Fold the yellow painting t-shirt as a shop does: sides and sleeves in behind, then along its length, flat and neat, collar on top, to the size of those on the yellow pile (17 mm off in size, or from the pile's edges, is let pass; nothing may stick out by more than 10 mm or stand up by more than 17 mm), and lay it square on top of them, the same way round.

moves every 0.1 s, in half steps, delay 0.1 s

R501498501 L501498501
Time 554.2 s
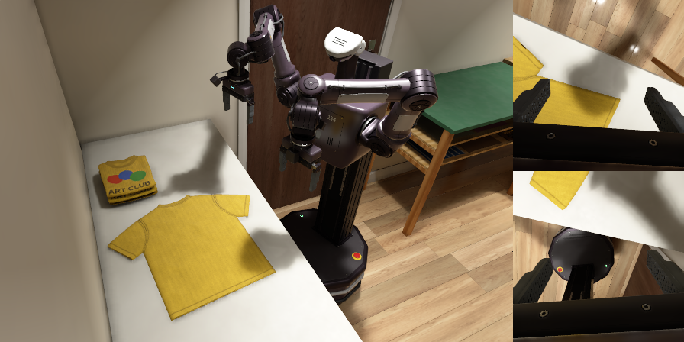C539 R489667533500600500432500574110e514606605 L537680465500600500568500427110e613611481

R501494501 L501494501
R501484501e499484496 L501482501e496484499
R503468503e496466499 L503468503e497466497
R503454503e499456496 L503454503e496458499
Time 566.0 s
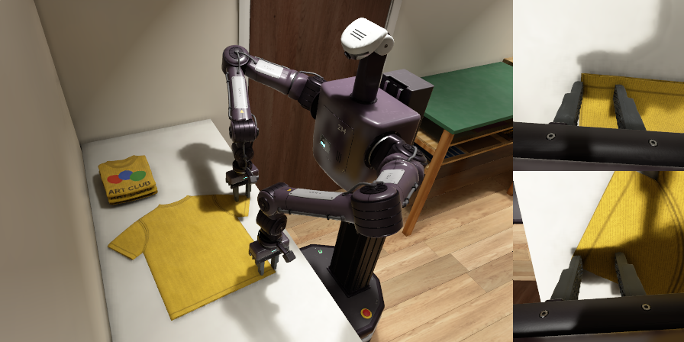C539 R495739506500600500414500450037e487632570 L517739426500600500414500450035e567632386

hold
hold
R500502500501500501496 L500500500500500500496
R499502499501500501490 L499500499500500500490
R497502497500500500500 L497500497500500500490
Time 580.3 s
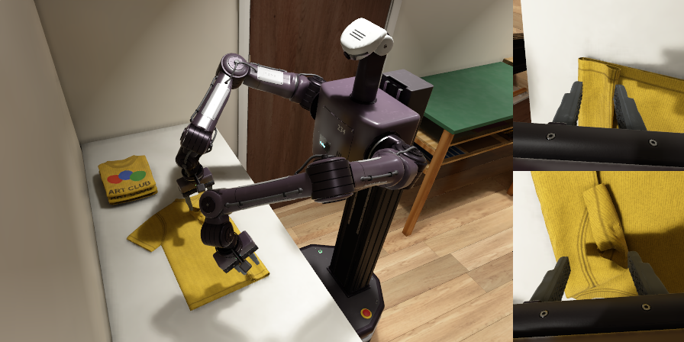C539 R461727485507600505413509451073e485628545 L503726418537591520421542456036e548629404

R506506497487500521509 L486502492489500520500
R503506497487500521500 L486502489489500520500
R500506497489500520500e502498521 L484502490490500518500
R499514499 L484502490490500518500
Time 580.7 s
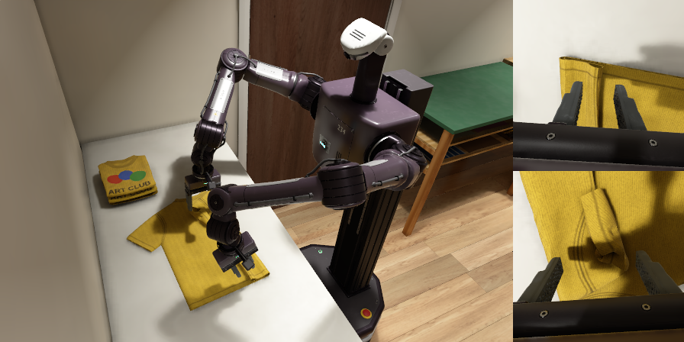C539 R462729484491600496413490451085e485627553 L499727416523596512416526453036e553627398

R496524499497500503500 L486502492490500518500
R494530497499500501500 L487502490492500517500
R494528497 L489502492493500516500
R490516493 L489500494492500514500
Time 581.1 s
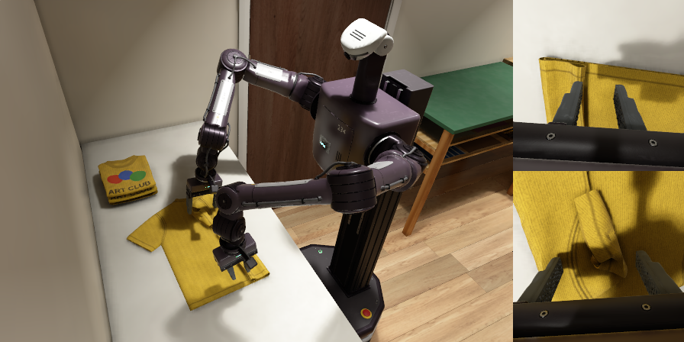C539 R460735483488599493414486452085e484631552 L495728413509599505413510452036e557627395

R483504489 L491498494493500513500
R482498487 L493500496494500511500e504512490
R479498487 L496500496496500507500e501518490
R479498487 L497500497
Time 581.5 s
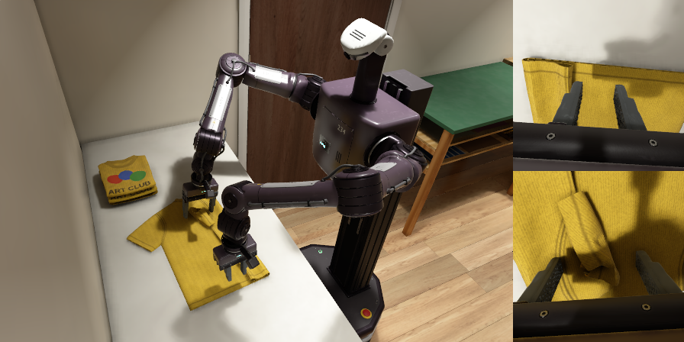C539 R456735481488599494414486452085e484632548 L494728412501600501413501451036e559628392

R480498486 L500500500499500501500
R480498486
R482498487
R480498489
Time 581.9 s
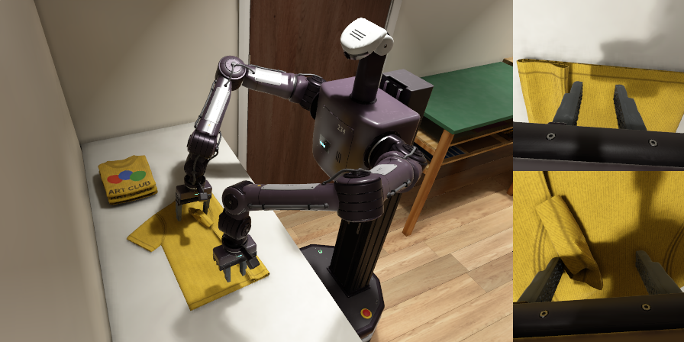C539 R451736477488599494414486452085e484633544 L493728412500600500413500451036e559628392

R479498487
R479500487
R482500487
R480498489
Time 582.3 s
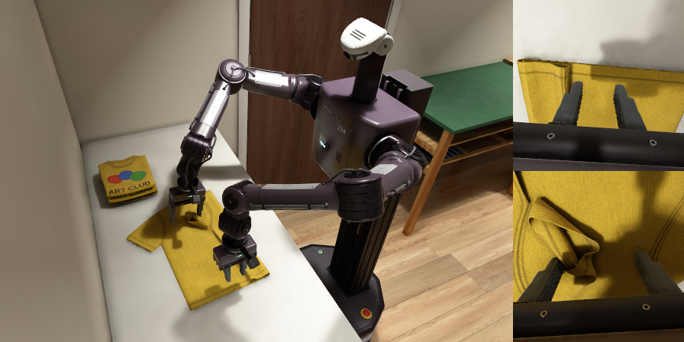C539 R446736474488599494414486451085e484634540 L493728412500600500413500451036e559628392

R480496489
R480498489
R479498490e500522477
R480498489
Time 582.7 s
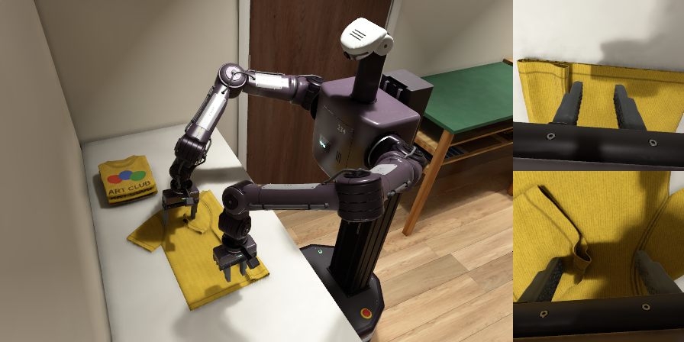C539 R441735471488599494414486451085e484637535 L493728412500600500413500451036e559628392

R480498489
R480498489
R480498492
R480498492
